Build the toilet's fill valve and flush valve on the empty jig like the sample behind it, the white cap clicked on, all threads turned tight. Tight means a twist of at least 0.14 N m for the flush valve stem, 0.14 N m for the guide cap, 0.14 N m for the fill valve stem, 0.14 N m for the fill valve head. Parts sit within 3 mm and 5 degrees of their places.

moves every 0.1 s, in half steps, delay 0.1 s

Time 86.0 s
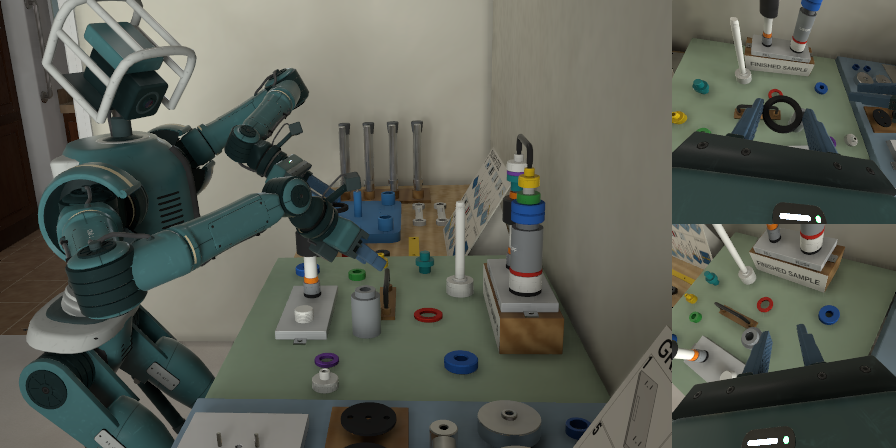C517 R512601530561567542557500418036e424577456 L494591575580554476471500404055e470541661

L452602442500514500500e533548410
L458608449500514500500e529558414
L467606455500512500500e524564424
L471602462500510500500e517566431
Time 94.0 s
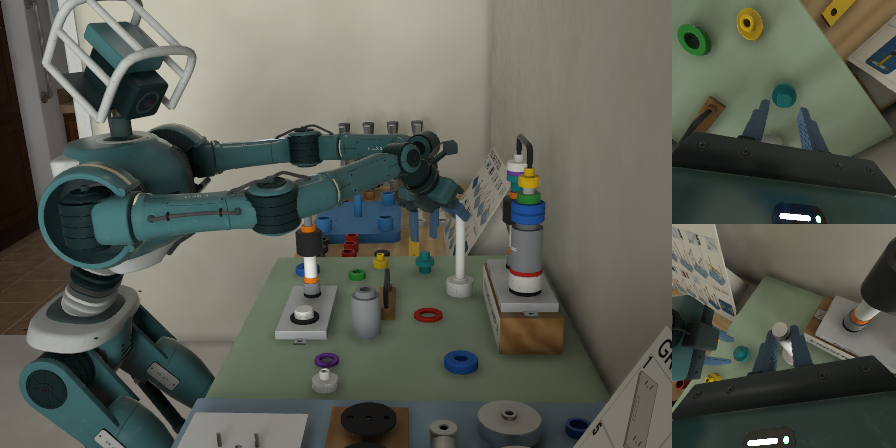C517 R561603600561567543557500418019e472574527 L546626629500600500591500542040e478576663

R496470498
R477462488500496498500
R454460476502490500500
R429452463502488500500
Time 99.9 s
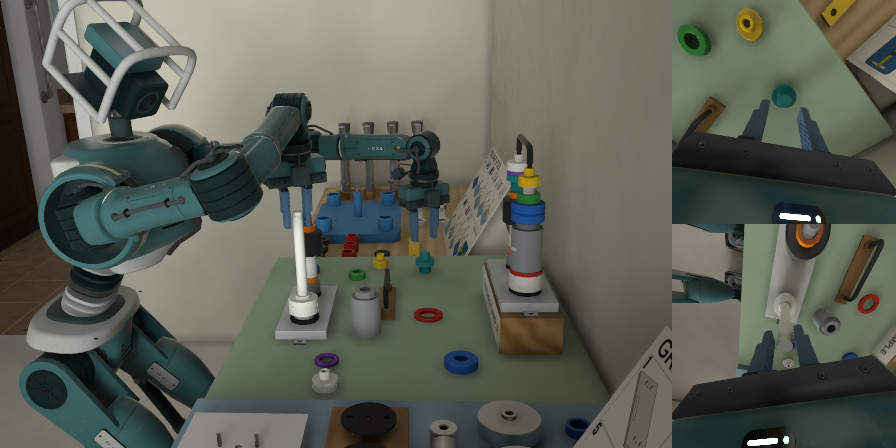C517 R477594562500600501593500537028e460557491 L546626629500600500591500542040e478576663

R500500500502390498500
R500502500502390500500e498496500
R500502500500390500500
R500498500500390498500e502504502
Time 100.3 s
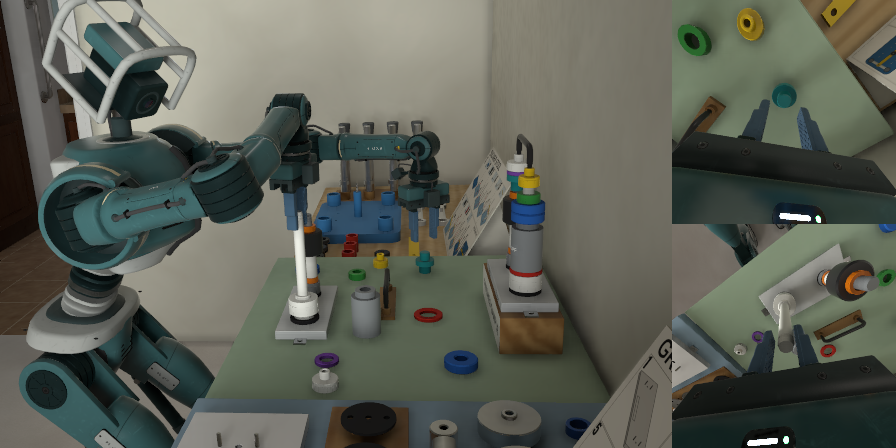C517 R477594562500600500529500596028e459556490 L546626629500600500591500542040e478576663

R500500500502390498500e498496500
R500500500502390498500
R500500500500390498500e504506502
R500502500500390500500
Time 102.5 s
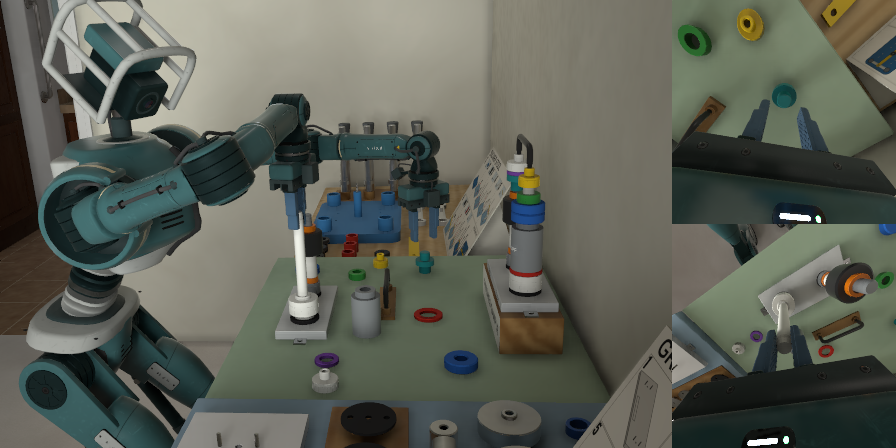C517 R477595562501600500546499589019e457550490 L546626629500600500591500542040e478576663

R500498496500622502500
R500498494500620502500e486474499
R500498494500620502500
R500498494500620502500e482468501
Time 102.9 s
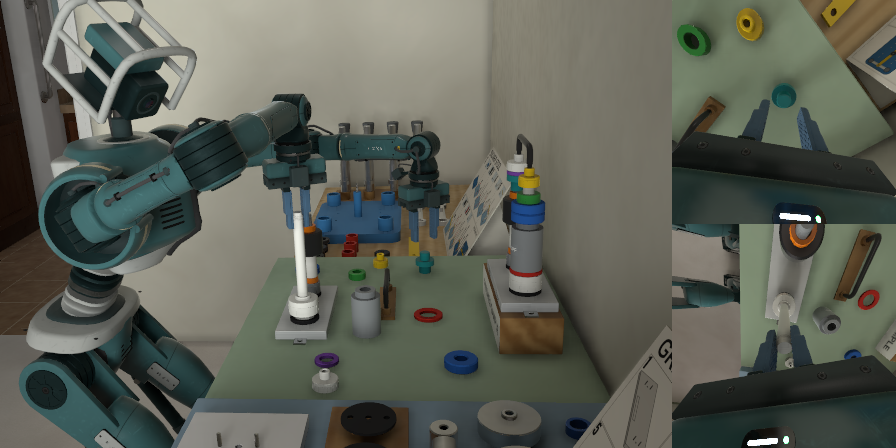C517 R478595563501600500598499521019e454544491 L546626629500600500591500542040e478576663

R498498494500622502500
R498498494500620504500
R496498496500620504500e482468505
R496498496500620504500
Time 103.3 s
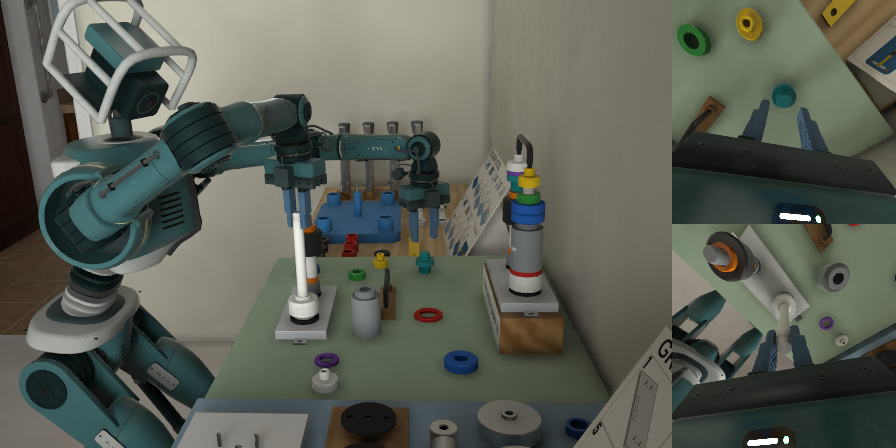C517 R478595563501600500578499438019e451538491 L546627629500600500591500542040e478576663

R496498496502620504500
R496498496502618504500e479468510
R496496498502618504500
R496496500502620504500
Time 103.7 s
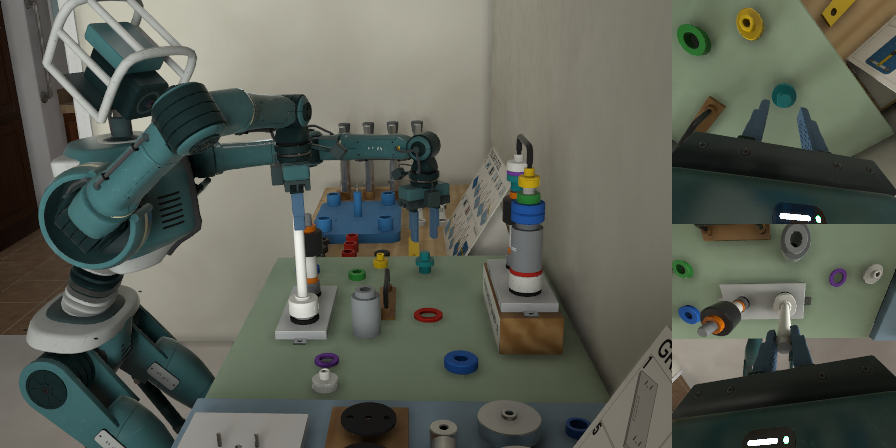C517 R478595562501600500502500400019e447531494 L546626629500600500591500542040e478576663

R496496500502620502500
R496496500502620502500e472462520
R498496502502620502500
R498496502502620502500
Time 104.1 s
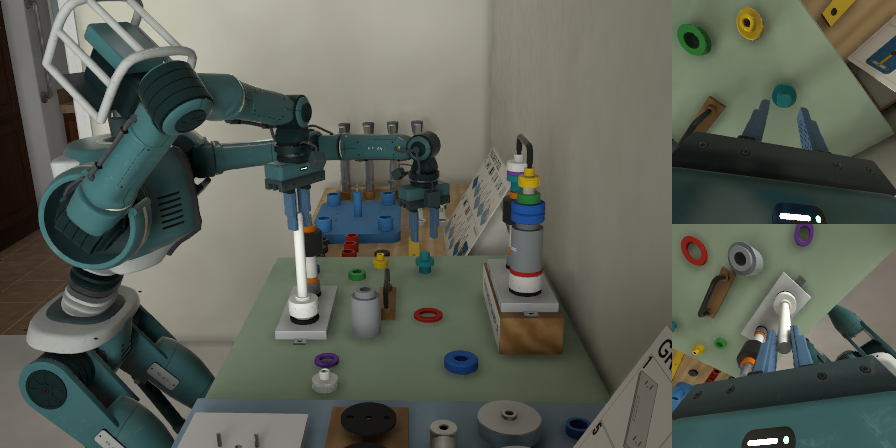C517 R478595562501600499424500435019e442523498 L546626629500600500591500542040e478576663

R500496502502590500500
R500494502502540500500
hold
R500494502502500500500
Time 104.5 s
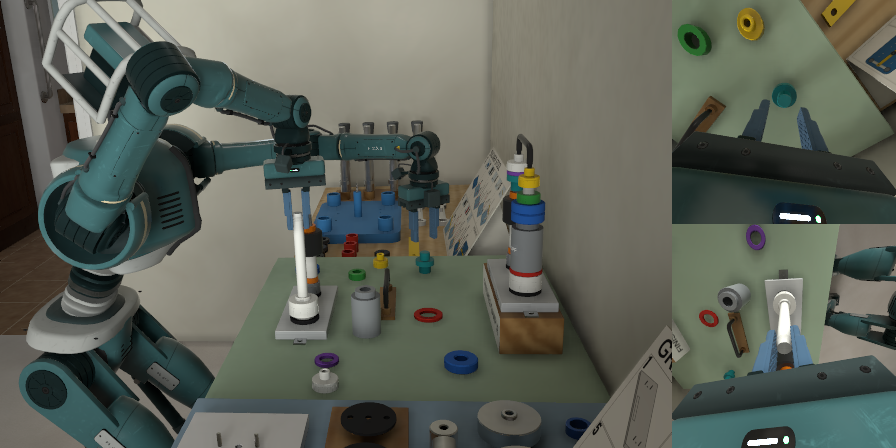C517 R477596562500600500400500491019e438518502 L546626629500600500591500542040e478576663

hold
hold
R500494502502500500510
R500494502502500500509
hold
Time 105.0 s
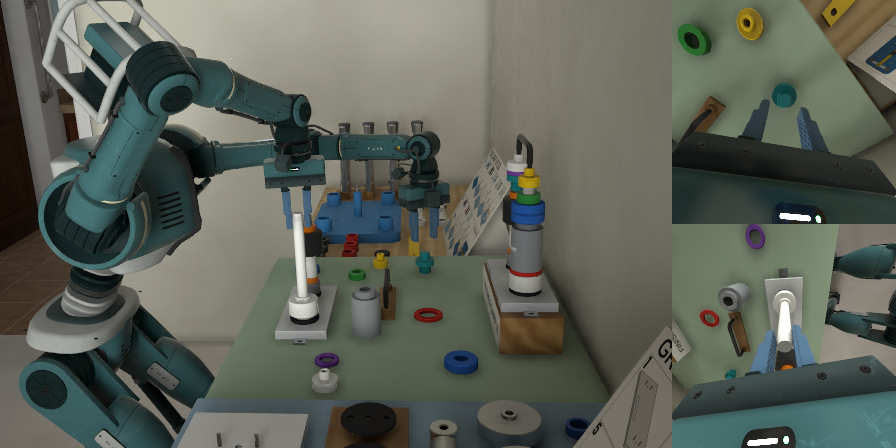C517 R477595562500600500400500491028e438518501 L546626629500600500591500542040e478576663

R500502500
R500502500500490500500
R500502500500450500500
R498502500500410500500
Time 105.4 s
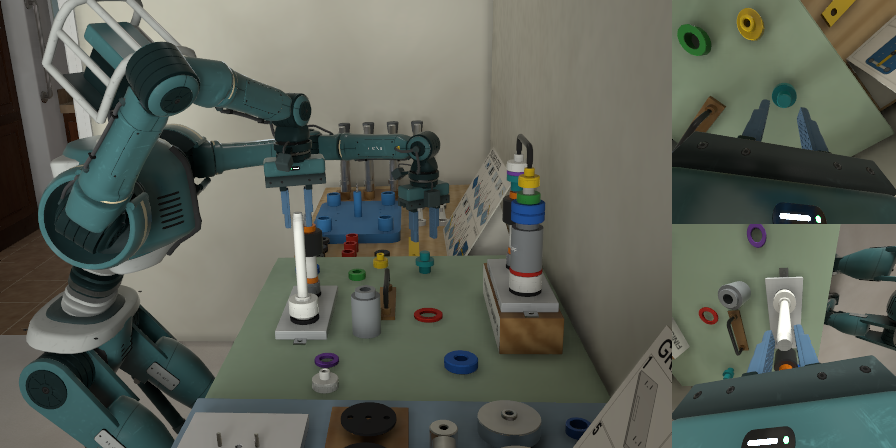C517 R477595562500600500401500485028e438518501 L546626629500600500591500542040e478576663

R500502500500390498500e522530478
R500502500498388498500
R498500500498388498500
R500500498500388498500
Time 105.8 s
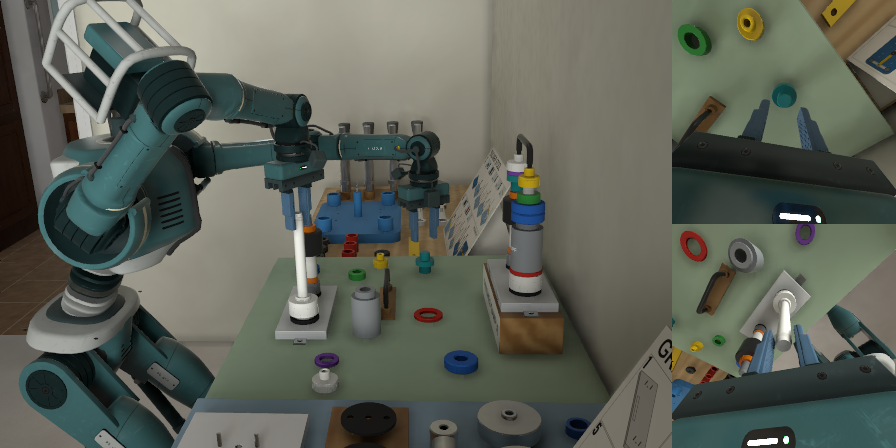C517 R477595562500600500442500419028e443525497 L546626629500600500591500542040e478576663

R500500498500388498500
R500502500500388500500e519530487
R500502502500388500500
R500500500500388498500
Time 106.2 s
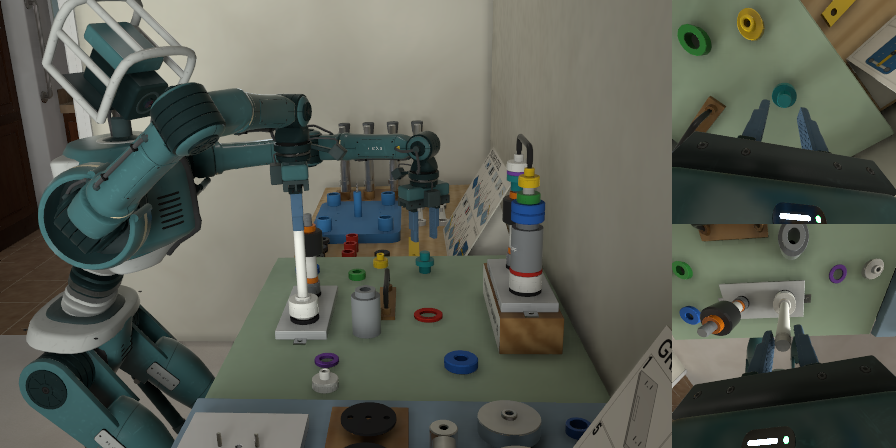C517 R477595562500600500521500402028e448532493 L546626629500600500591500542040e478576663

R500500500500388498500
R498500500500388498500e515526493
R500502500500388498500
R500500500500388500500
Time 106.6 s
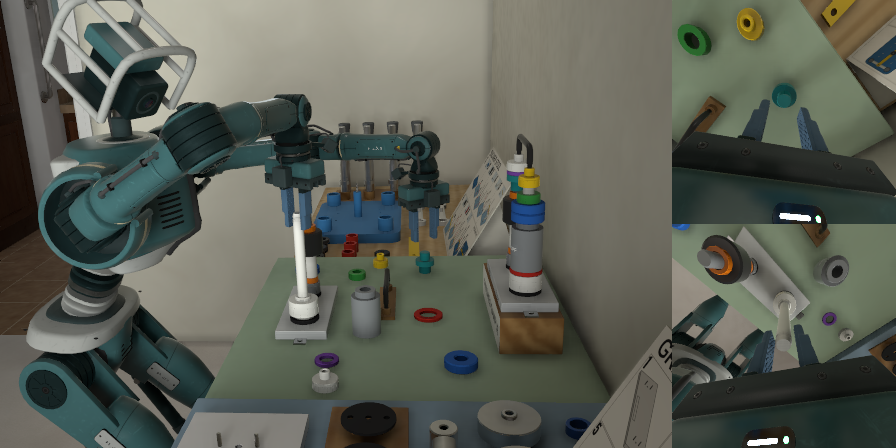C517 R477595562501600500586500449028e451538491 L546626629500600500591500542040e478576663

R500502500500388500500e512526497
R500500500500388498500
R498500500500388498500
R500500500500388500500
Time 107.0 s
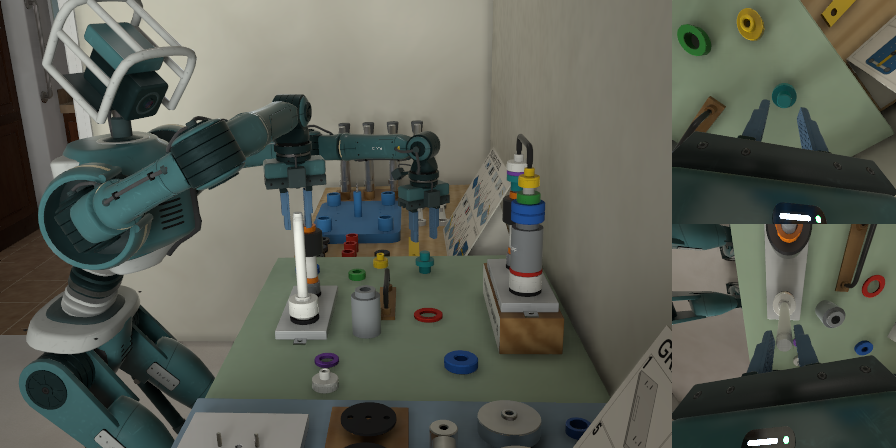C517 R477595562500600500598500519028e454544490 L546626629500600500591500542040e478576663

R500502500500388500500e510522499
R500502500500388498500
R498500500500388498500
R500500500500388500500
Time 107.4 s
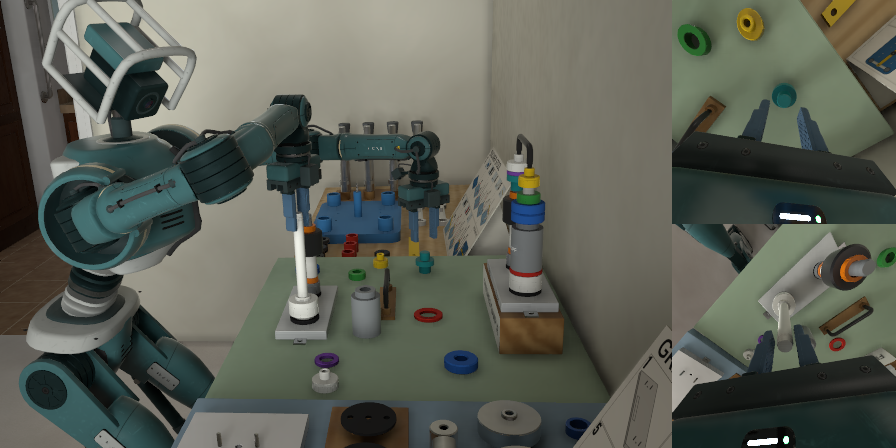C517 R477595562501600500553499585028e457550490 L546626629500600500591500542040e478576663

R500500500500388500500e510520503
R500500500500388500500
R500500500500388498500
R500502500502398498500e506518500
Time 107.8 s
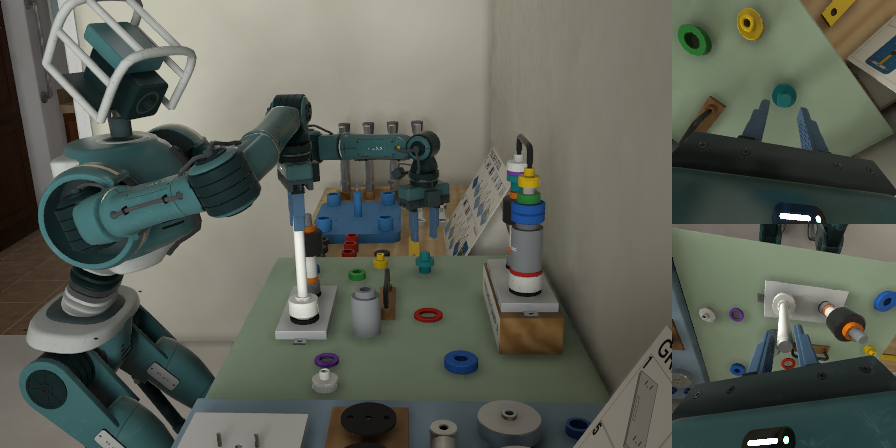C517 R477595562500600500464500593028e459555490 L546626629500600500591500542040e478576663

R498502500500438500500
R500500500500478500472
hold
R500500500500500500500
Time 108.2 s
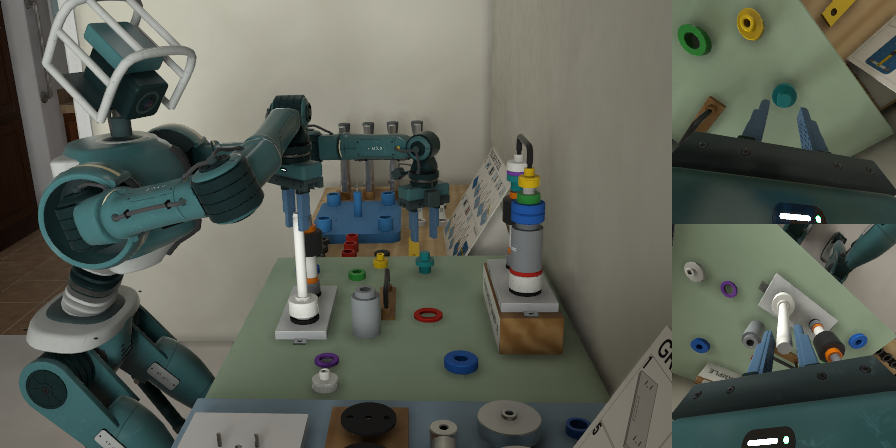C517 R477595562500600500432500573023e460557490 L546626629500600500591500542040e478576663

hold
hold
hold
R500500500500512500500
R500500500500554500500
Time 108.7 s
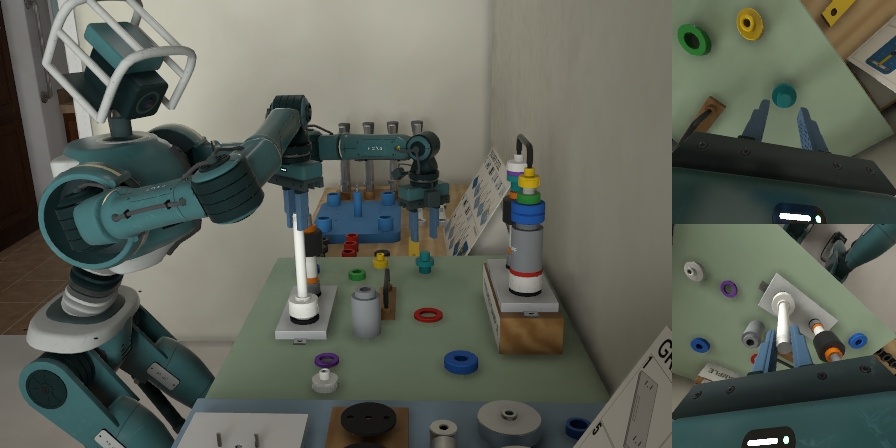C517 R477595562500600500432500574019e460557490 L546626629500600500591500542040e478576663

R500500500500596502500
R500500500500616502500e490476497
R500500498500620502500
R500500498500618502500
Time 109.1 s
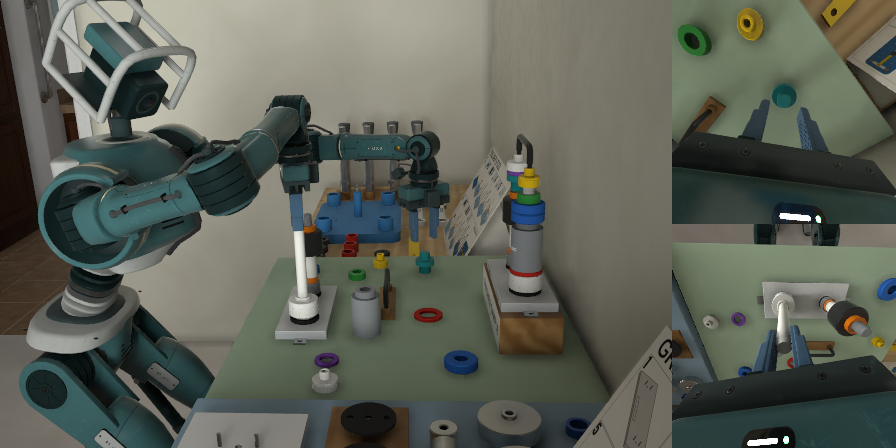C517 R477595562501600500495500600019e459554490 L546626629500600500591500542040e478576663

R500500498500620502500e488474499
R500500498500622502500
R500498496500620504500
R500498496500618504500e486472499
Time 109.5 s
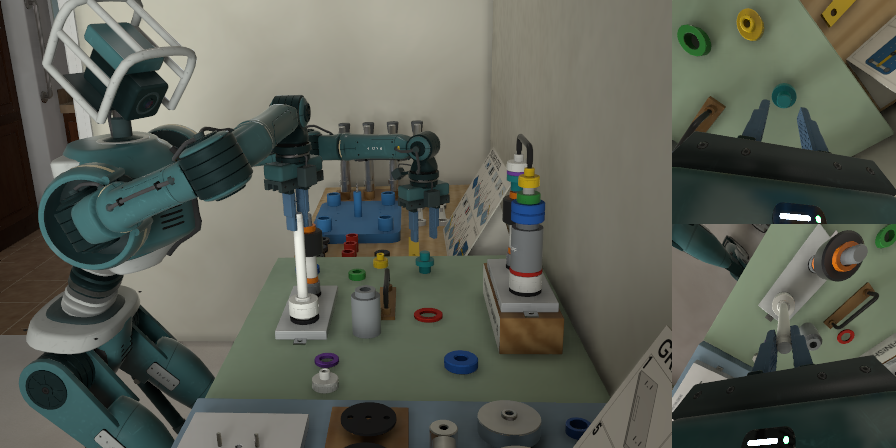C517 R477595563501600500573499568019e456549490 L546626629500600500591500542040e478576663

R500498496500620502500
R500498496500622502500
R500498496500620502500
R498498496500620502500e484468503
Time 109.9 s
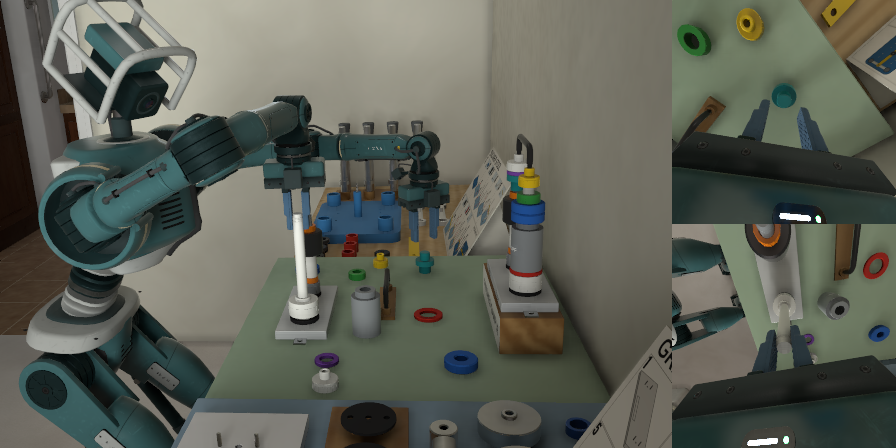C517 R478595563501600501599499487019e454543491 L546626629500600500591500542040e478576663

R498498496500620502500
R498498496500620504500
R496498496502620504500e479468506
R496498496502620504500
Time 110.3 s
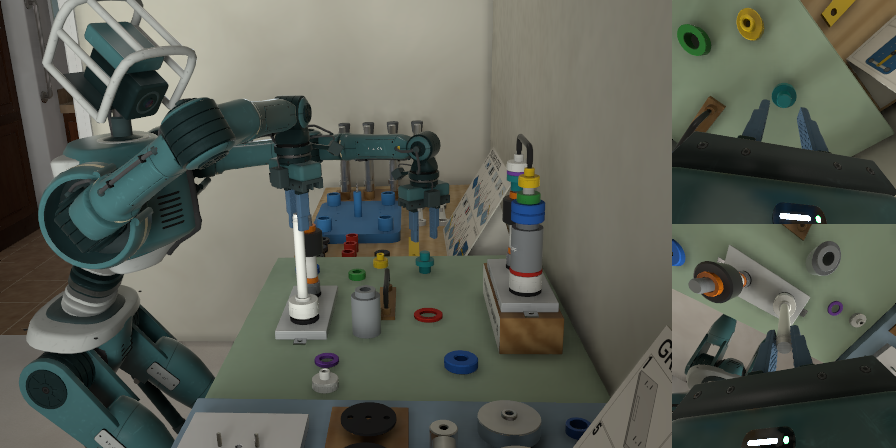C517 R478596562501600500553499415019e451537492 L546626629500600500591500542040e478576663

R496496498502618504500
R496496498502620504500
R496496500502620504500e477462516
R496496500502620502500
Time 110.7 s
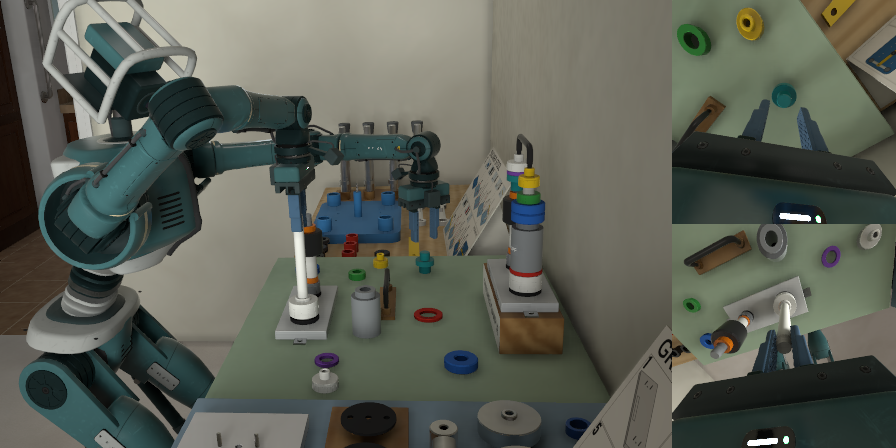C517 R478596562501600500468500405019e447530494 L546626629500600500591500542040e478576663

R498496500502620502500
R498496502502620502500
R498496502502620502500e470462526
R500494502502618502500
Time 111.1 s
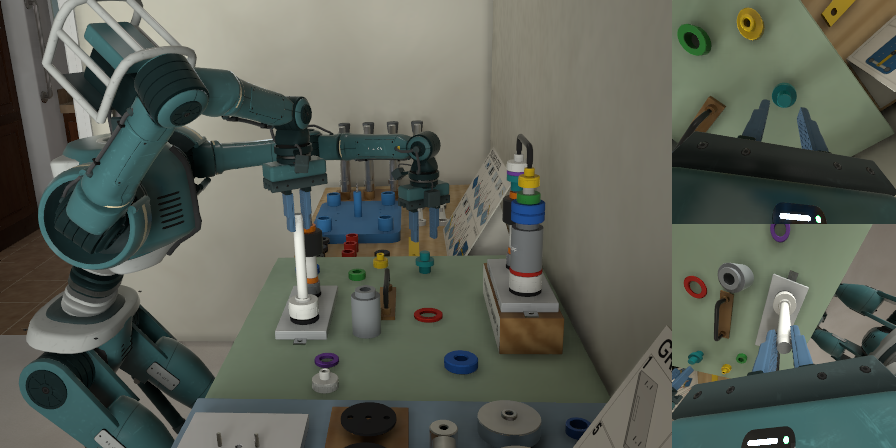C517 R478596562500600500407500464019e442522499 L546626629500600500591500542040e478576663

R500494502502608500500
R500494502502566500500
R502494502
hold
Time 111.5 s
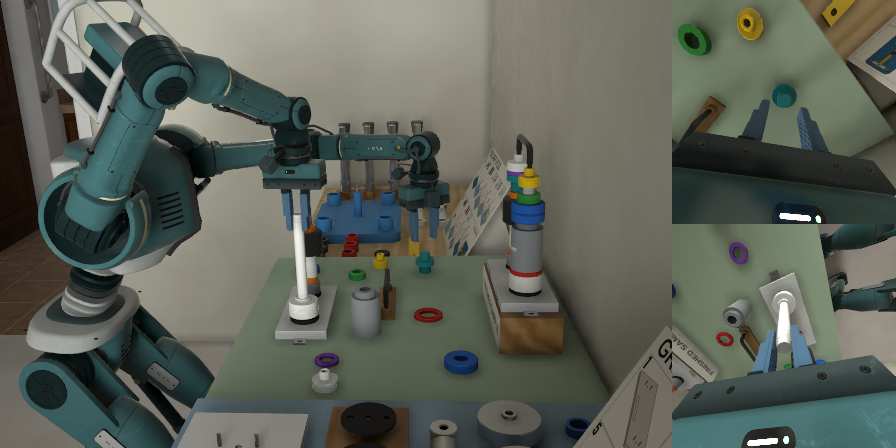C517 R477596562500600500403500524019e436516504 L546626629500600500591500542040e478576663

hold
R500500500500500500500
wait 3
R500500500500500500510
R500500500500500500509
hold
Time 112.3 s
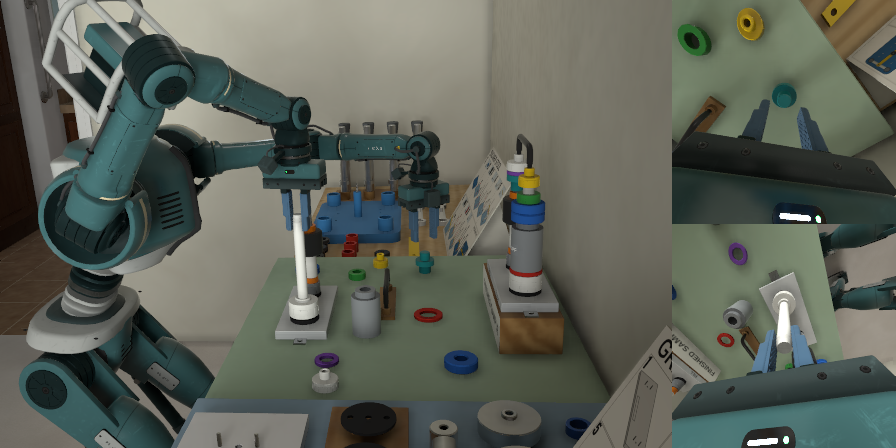C517 R477596562500600500403500526025e436516504 L546626629500600500591500542040e478576663

R500500500
R500500500500494500500
R500498502500456500500
R500496502500410498500
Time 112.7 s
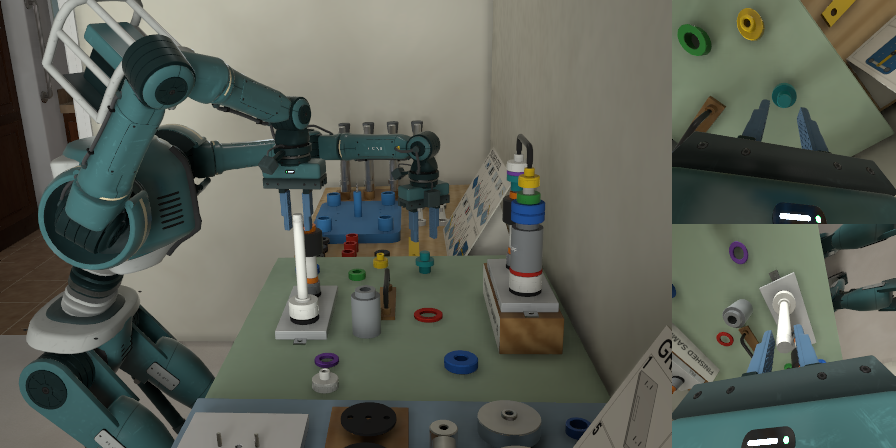C517 R477596562500600500402500521028e436516504 L546626629500600500591500542040e478576663

R502498500500388498500
R500500498500382498500
R500500500500382500500
R500500500498382498500
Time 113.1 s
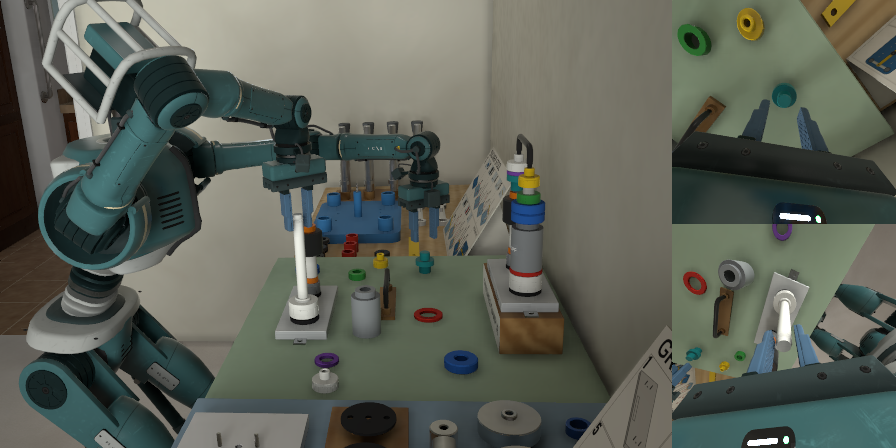C517 R477596562500600501418501443028e442523498 L546626629500600500591500542040e478576663

R500500500500382498500e521532484
R498502500500382498500
R500502500500382498500
R500502500500380498500
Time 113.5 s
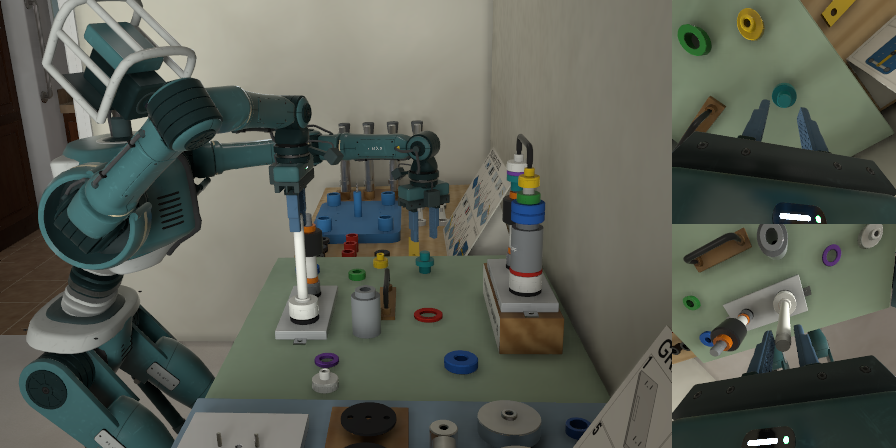C517 R477596562500600501491501400028e447530494 L546626629500600500591500542040e478576663

R500500500500382500500e517528491
R500500500500382498500
R500500500500380498500
R498502498500380498500
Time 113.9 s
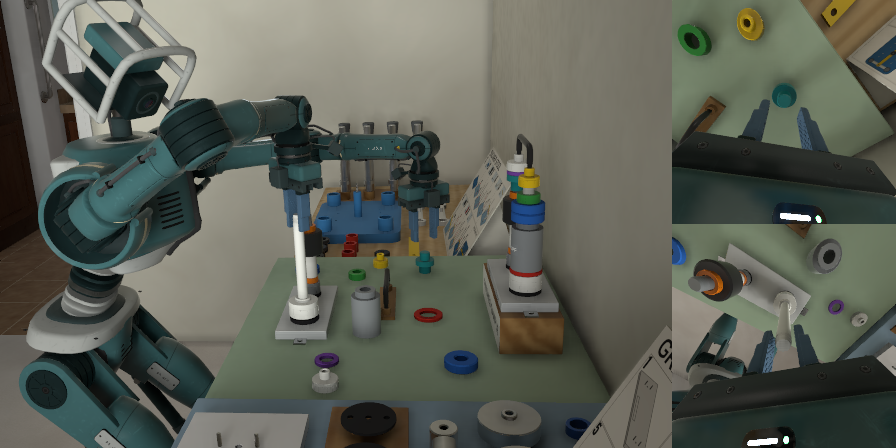C517 R478595562500600501571500429028e451537491 L546626629500600500591500542040e478576663

R500500500500382498500e514526497
R500500500500382498500
R500500500500382498500
R500502500500382500500
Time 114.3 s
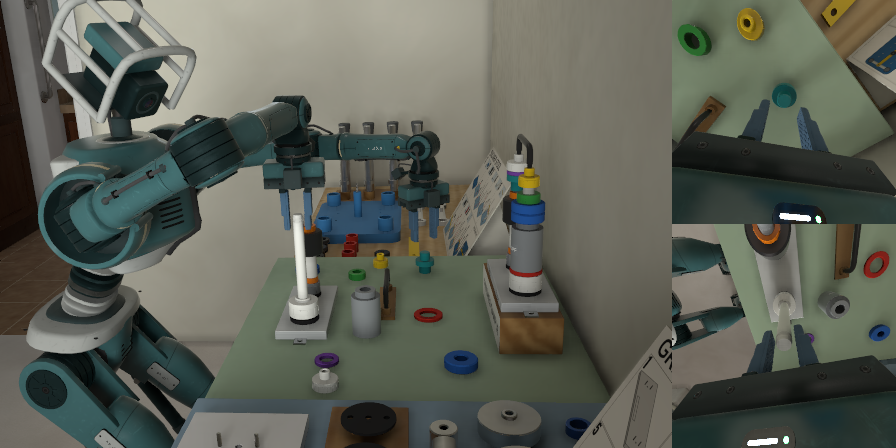C517 R477595562500600501600499509028e454544490 L546626629500600500591500542040e478576663

R500502500500382500500e510522501
R500500502500380498500
R498500500500382498500
R498500500500382498500
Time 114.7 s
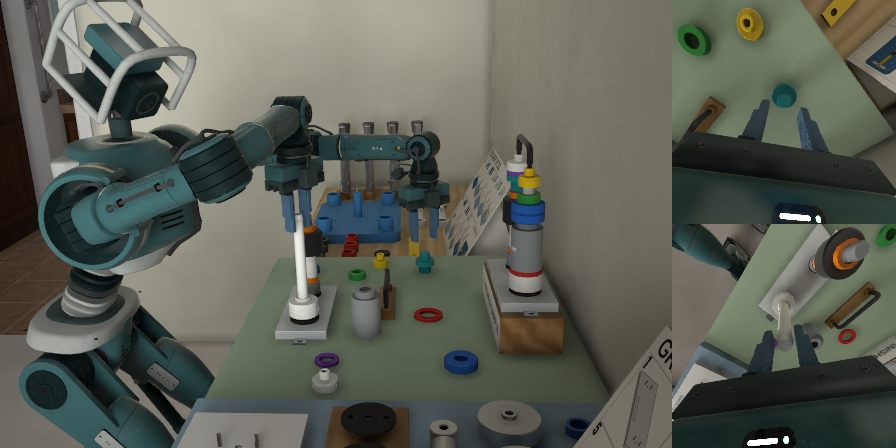C517 R478595562500600501557499582028e456549490 L546626629500600500591500542040e478576663

R500502500500382498500e510522501
R500500500500380500500
R500500500500380500500
R500502500500386500500e508520503
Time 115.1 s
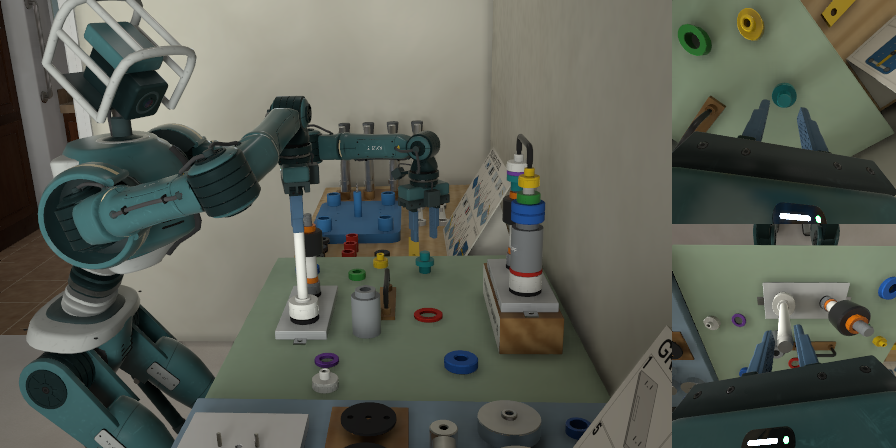C517 R477595562500600500475500597028e459555490 L546626629500600500591500542040e478576663

R500500500500424498500
R500498500500470498472
hold
hold
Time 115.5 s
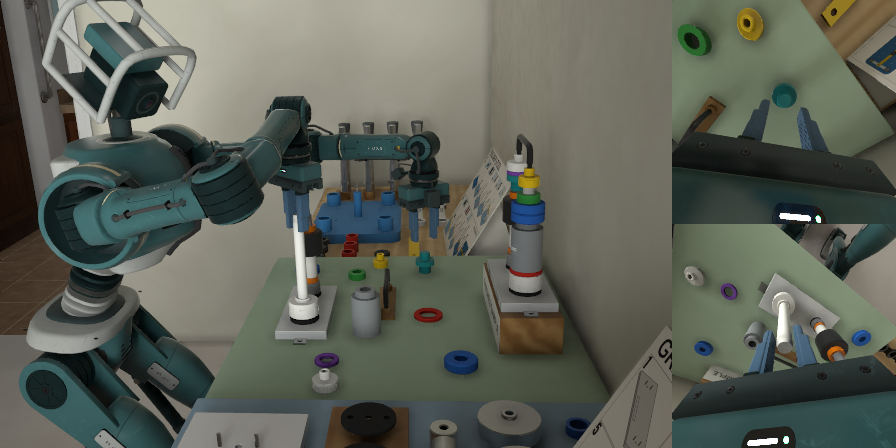C517 R477595562501600500435500576021e460557490 L546626629500600500591500542040e478576663

hold
hold
hold
R500502500500506502500
R500502500500544502500
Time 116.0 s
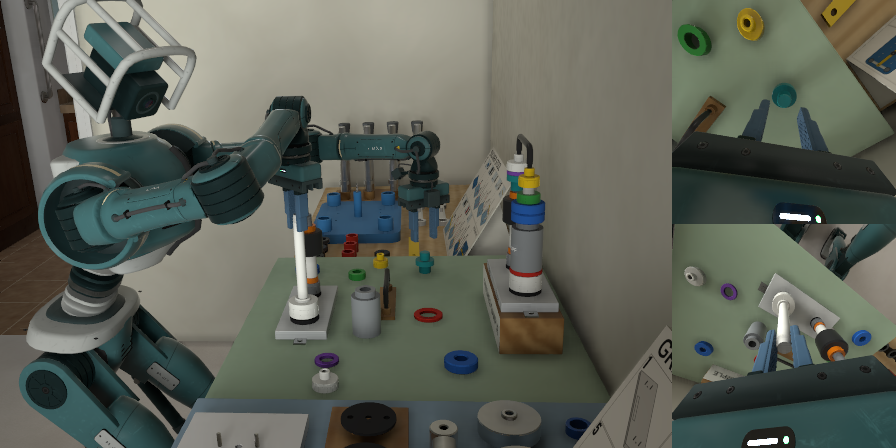C517 R477595562501600500435500576019e460557490 L546626629500600500591500542040e478576663

R500502500500590502500
R500502500500614502500e490478497
R500502498500618502500
R502502498500618504500
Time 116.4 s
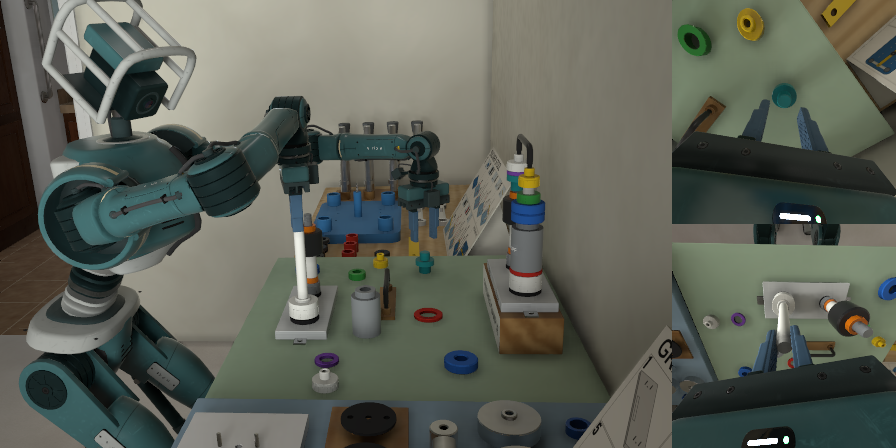C517 R477596562501600500484500599019e459554490 L546626629500600500591500542040e478576663

R502500498500620504500e490474499
R502500496500622502500
R502500496500620502500
R500500496500620502500
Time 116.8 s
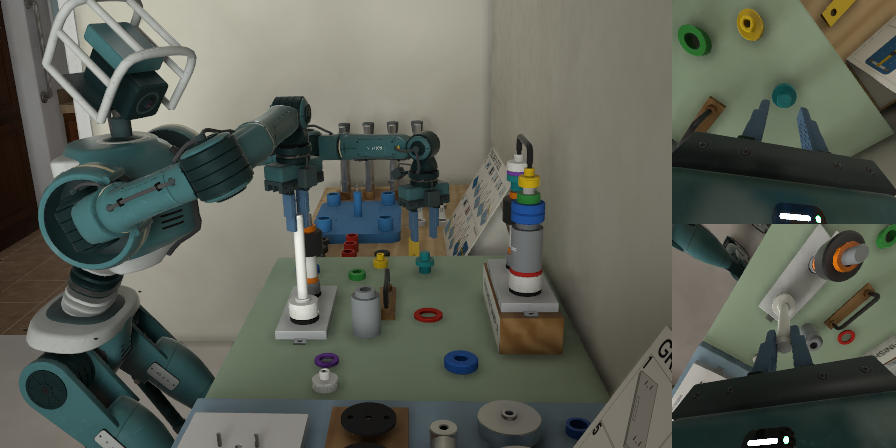C517 R477596563501600500573499568019e457549490 L546626629500600500591500542040e478576663

R500500496500620502500e486472499
R500500494500620502500
R500500494500620502500
R498500494500620502500e484470503
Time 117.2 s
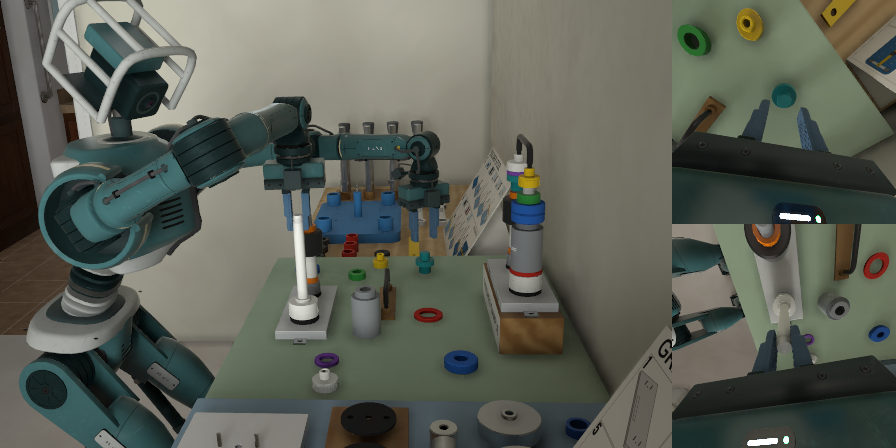C517 R478596563501600500599499487019e454544490 L546626629500600500591500542040e478576663

R498500494500620504500
R498500496500620504500
R496498496500620504500e481466507
R496498496502620504500
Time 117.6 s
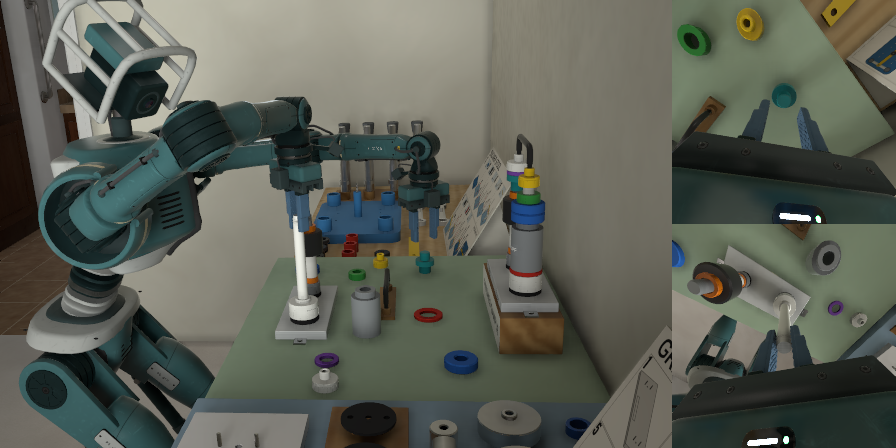C517 R478596562501600500553499415019e451538492 L546626629500600500591500542040e478576663

R496498498502620504500
R496498498502620504500e479466512
R496498500502620504500
R496498500502620502500
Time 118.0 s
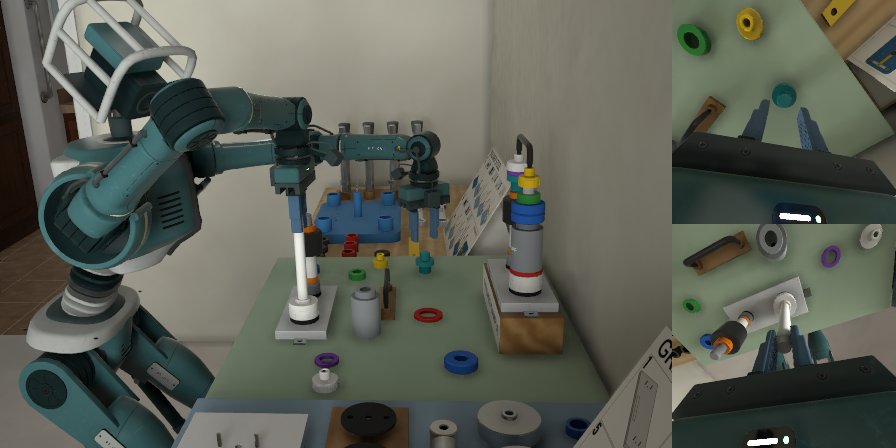C517 R478596562501600500468500405019e447530494 L546626629500600500591500542040e478576663

R496498500504620502500
R498498502504620502500e472462522
R498496502504618502500
R500496502502618502500
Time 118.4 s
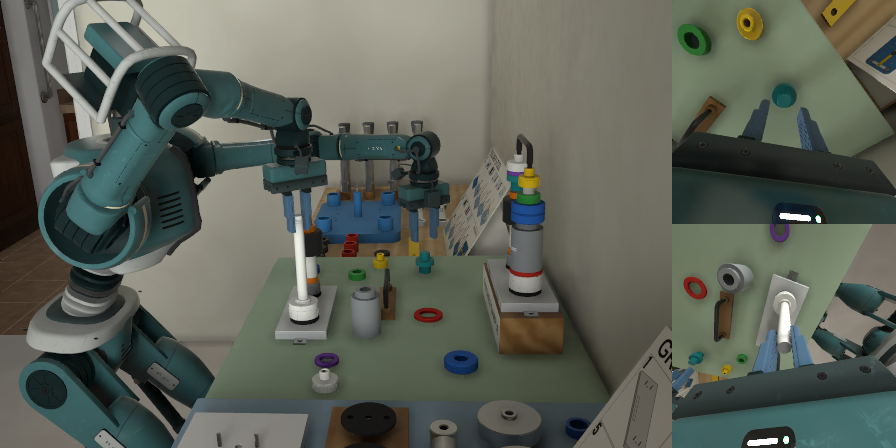C517 R478597562500600500406500465019e442523498 L546626629500600500591500542040e478576663

R500496502502614502500
R500496502502576500500
hold
R502496502
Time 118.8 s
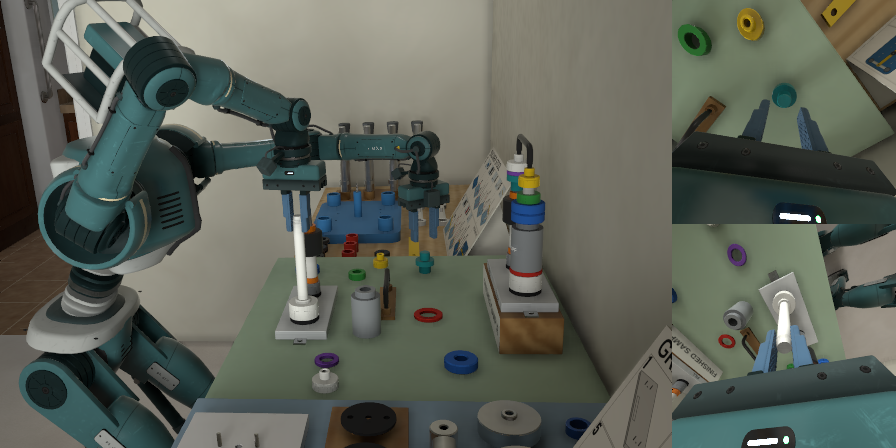C517 R477597562500600500405500530019e437516503 L546626629500600500591500542040e478576663

R502496502500500500500
hold
R500500500
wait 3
R500500500500500500510 L500500500500500500494
R500500500500500500509
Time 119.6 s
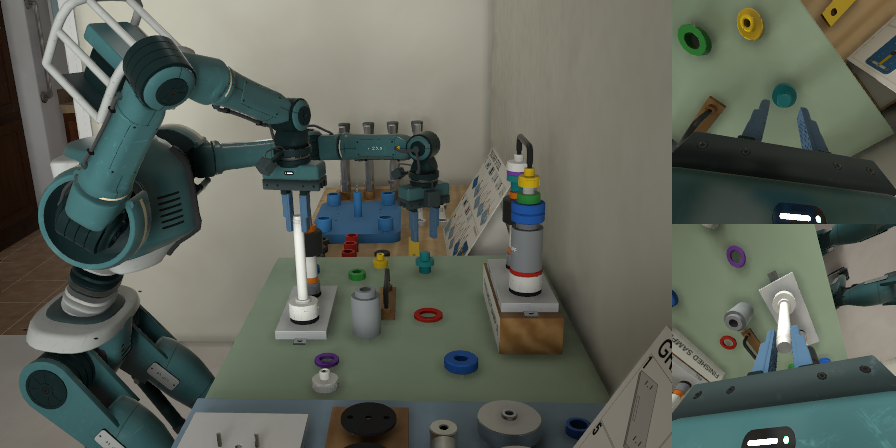C517 R477597562500600500405500530019e437516504 L546626629500600500591500542040e478576663

hold
R500500500
R500500500500498500500
R500500502500466500500 L500508500
R500498502500424500500 L502518498
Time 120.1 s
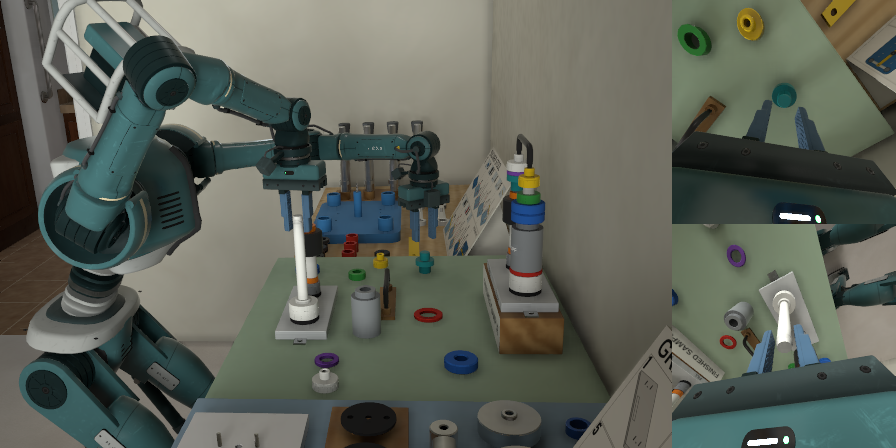C517 R477597562500600500404500527028e437516503 L546626629500600500591500542034e478576663

R502498500500398498500 L502534498
R502498498500392498500 L502546498
R500500500498390498500 L500546500
R500502500498390498500 L500534500
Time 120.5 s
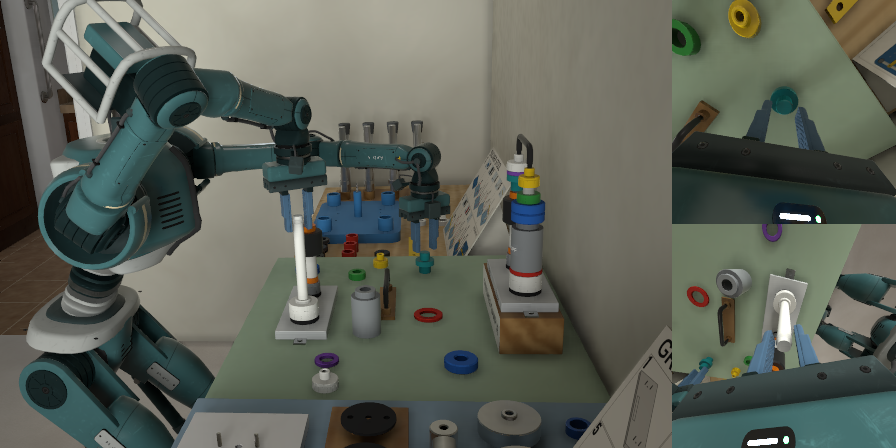C517 R477596562500600500410501455028e442523498 L546634629500600500591500542034e479579662

R498502500500390500500 L500518500
R498500500500390500500e519530485 L500508500500500500481
R500500500500390498500
R500500500500388498500
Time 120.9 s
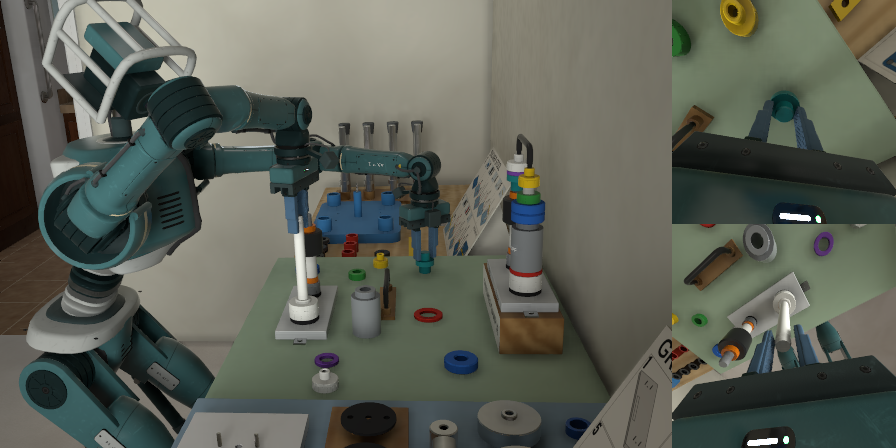C517 R477596562500600500471500404028e446530494 L546638629500600500591500542026e478581662

R500502498500390498500
R500500500500390498500e515526493
R500500500500422500500
R500500500500466500472
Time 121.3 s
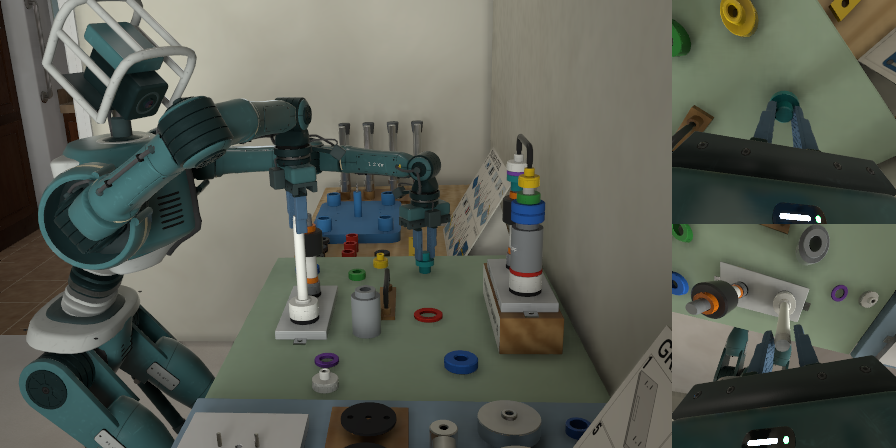C517 R477596562500600501540500408028e450536491 L546638629500600500591500542023e479581662

R500500500500492500500
hold
hold
hold
